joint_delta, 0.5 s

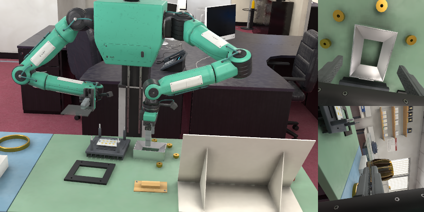R joints 11 48 -98 130 -85 -95 8, 301 -170 125, 100 0 0, 0 1 100, 4. L joints 74 43 -101 113 -109 75 -15, 483 168 84, 0 -1 -100, 100 1 0, 110. Torso joints 780. Base. Camera 2004 375 805, -93 -11 -35, -13 99 4

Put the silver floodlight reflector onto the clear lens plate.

R500500500499499500500496 L466490474463463457493500 B500500500
